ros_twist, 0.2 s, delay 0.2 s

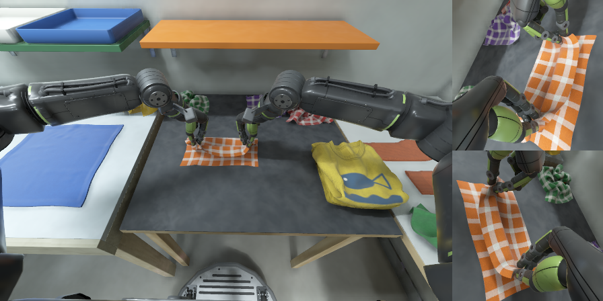R 499 -62 61, -11 -8 -99, 74 66 -14, 0, tips 18 38 125, 23 52 126, 8 49 126, -10 43 56, -22 42 51. L 500 105 62, -10 10 -99, -74 66 14, 0, tips 15 -35 126, 24 -49 125, 7 -50 127, -10 -43 56, -22 -42 51. Base. Camera 101 2 470, 66 1 -75, 2 -100 0

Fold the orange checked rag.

right_twist: {linear: {x: -0.009, y: -0.002, z: -0.049}, angular: {x: 0.11, y: -0.15, z: -0.01}}
right_gripper: {position: 0.000}
right_thumb: {thumb_x: 0.000, thumb_y: 0.000, thumb_z: 0.000}
right_index: {index_x: 0.000, index_y: 0.000, index_z: 0.000}
right_middle: {middle_x: 0.000, middle_y: 0.000, middle_z: 0.000}
right_ring: {ring_x: 0.000, ring_y: 0.000, ring_z: 0.000}
right_little: {little_x: 0.000, little_y: 0.000, little_z: 0.000}
left_twist: {linear: {x: -0.014, y: 0.004, z: -0.050}, angular: {x: -0.09, y: -0.14, z: 0.00}}
left_gripper: {position: 0.000}
left_thumb: {thumb_x: 0.000, thumb_y: 0.000, thumb_z: 0.000}
left_index: {index_x: 0.000, index_y: 0.000, index_z: 0.000}
left_middle: {middle_x: 0.000, middle_y: 0.000, middle_z: 0.000}
left_ring: {ring_x: 0.000, ring_y: 0.000, ring_z: 0.000}
left_little: {little_x: 0.000, little_y: 0.000, little_z: 0.000}
cmd_vel: {linear: {x: 0.000, y: 0.000}, angular: {z: 0.00}}
